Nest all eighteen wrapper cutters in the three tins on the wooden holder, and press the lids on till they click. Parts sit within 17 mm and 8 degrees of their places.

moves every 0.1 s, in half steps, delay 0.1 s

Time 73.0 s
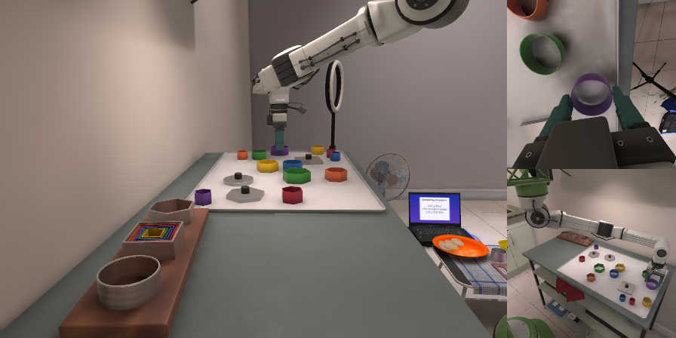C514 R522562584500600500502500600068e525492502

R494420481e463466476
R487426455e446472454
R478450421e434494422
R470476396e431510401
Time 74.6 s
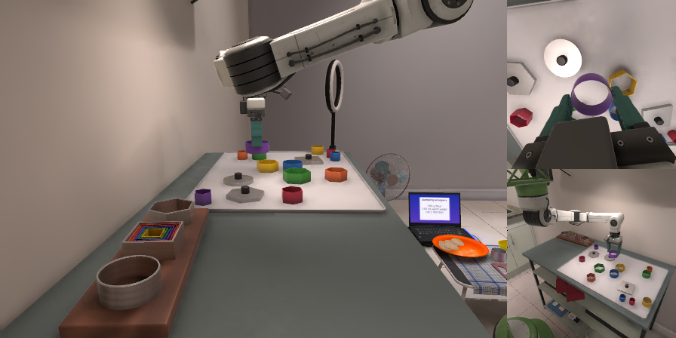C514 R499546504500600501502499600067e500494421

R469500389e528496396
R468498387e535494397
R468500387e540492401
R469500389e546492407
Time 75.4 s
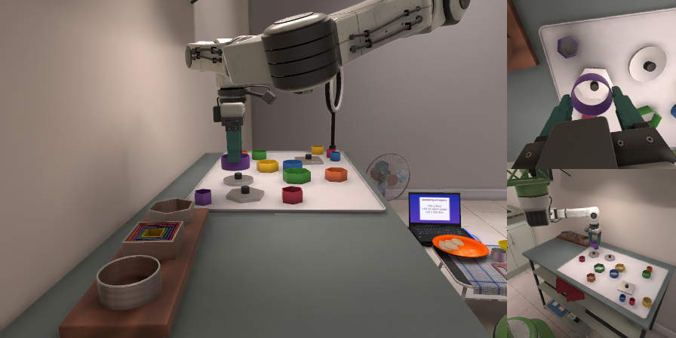C514 R485546456500600500502500600067e519491380

R467498390e555488438
R469498389e555486444
R469498389e551484449
R469500389e548488458
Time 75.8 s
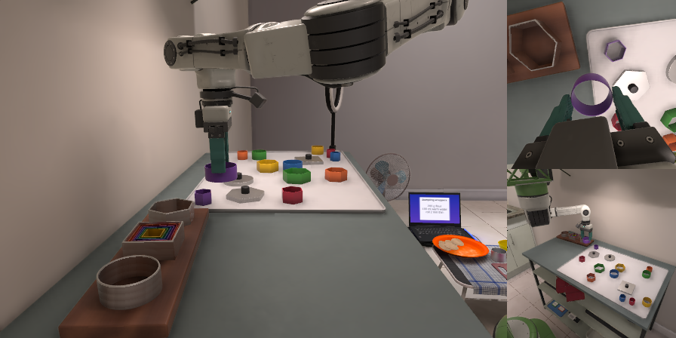C514 R478546432500600500502500600067e530488368

R466498389e545488463
R466498389e539486468
R469500389e533484474
R470500390
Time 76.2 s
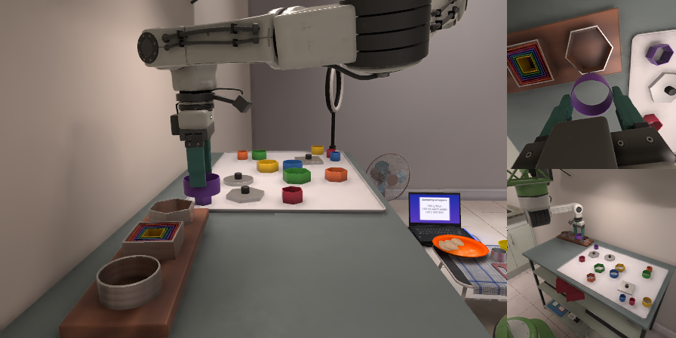C514 R471546408500600500502500600067e539485361

R469498389
R469498389
R469498389e511486491
R469500389e503484495
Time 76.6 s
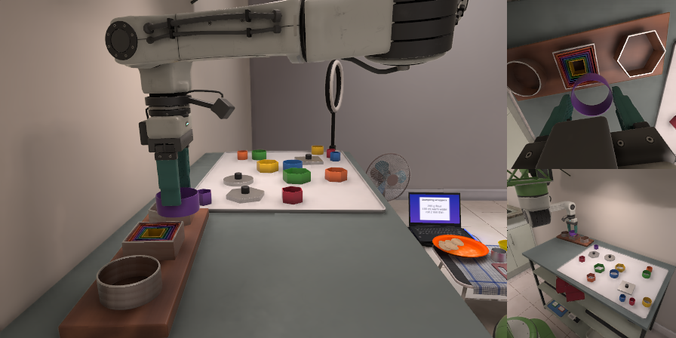C514 R464546385500600500502500600067e543483358

R469500389e494488500
R470500396e488492505
R472504408e484494509
R478512429e481500512
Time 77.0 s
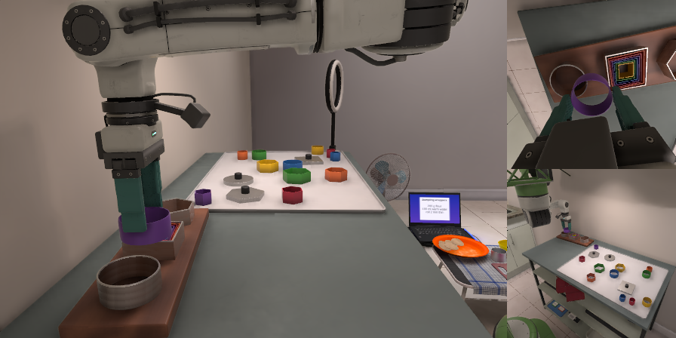C514 R458546362500600501502499600067e540481359

R485520452e485504510
R492518475
R498508491
hold
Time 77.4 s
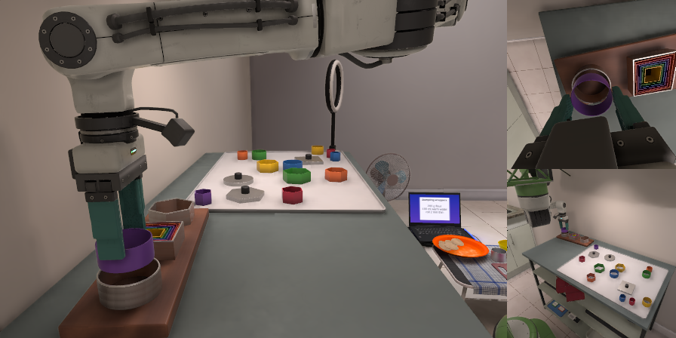C514 R456550356500600500502500600067e538482361

hold
R500510500
R502520499
R501524502
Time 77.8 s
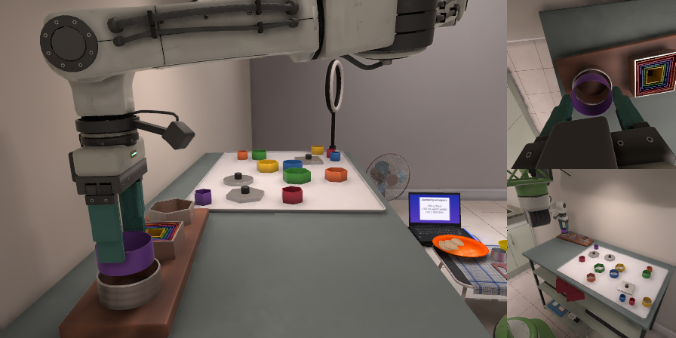C514 R456552355500600500502500600067e538483361

R501522502
R501522502
R500522500
R500518500
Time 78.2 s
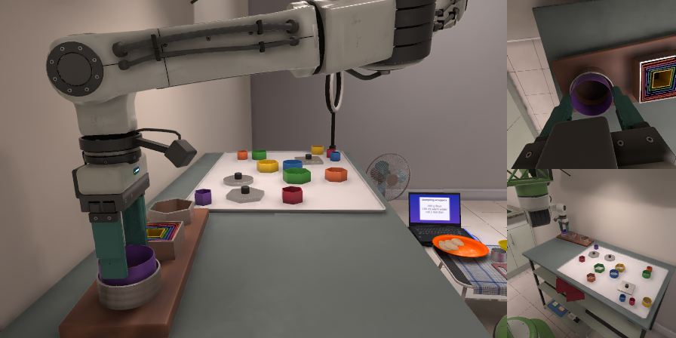C514 R456557355500600500502500600067e538486362

R500514500
hold
hold
hold
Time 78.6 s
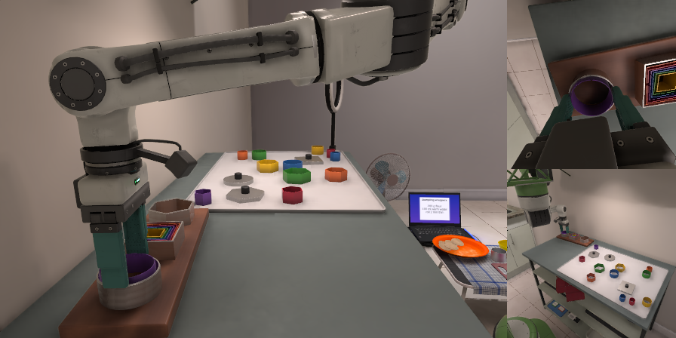C514 R456559355500600500502500600067e538487363

R500500500500500500508
hold
hold
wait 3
R501494502
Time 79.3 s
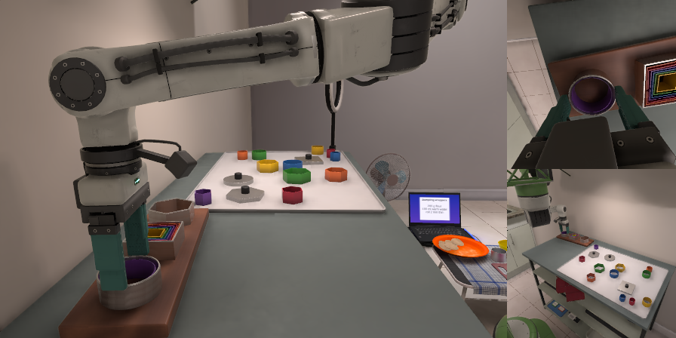C514 R456559355500600500502500600075e537487363

R502476506
R508456515
R517456541e521480482
R530468567e530486479
